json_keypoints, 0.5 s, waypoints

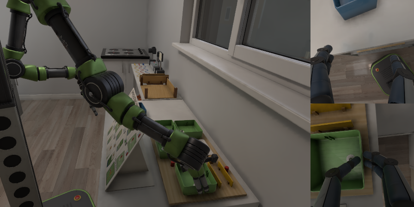R 451 -672 937, 32 -15 -93, -42 -91 0, 6, tips 0 -12 145, 12 11 147, -12 11 147. L 361 130 947, 51 -19 -84, -60 -77 -19, 126, tips 0 75 145, 12 -74 147, -12 -74 147. Base. Camera -21 -1022 1513, 53 74 -41, 83 -56 5
{"right": {"points": [411.8, -654.3, 1049.3, 456.2, -660.4, 937.2, 445.3, -684.1, 937.2], "thumb": [0.0, -12.4, 145.3], "index": [11.5, 10.8, 146.9], "middle": [-11.5, 10.8, 146.9]}, "left": {"points": [299.8, 152.8, 1048.4, 316.4, 73.9, 933.4, 404.7, 186.8, 961.4], "thumb": [0.0, 75.2, 145.4], "index": [11.5, -74.1, 146.5], "middle": [-11.5, -74.1, 146.5]}, "base": [0.0, 0.0, 0.000]}

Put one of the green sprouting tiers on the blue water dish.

{"right": {"points": [412.4, -654.2, 1045.9, 455.4, -662.9, 933.8, 447.0, -681.1, 933.8], "thumb": [0.0, 4.6, 137.9], "index": [11.5, -4.3, 140.6], "middle": [-11.5, -4.4, 140.6]}, "left": {"points": [299.7, 152.8, 1048.4, 316.3, 73.9, 933.3, 404.6, 186.9, 961.4]}, "base": [-0.1, 0.1, 0.000]}
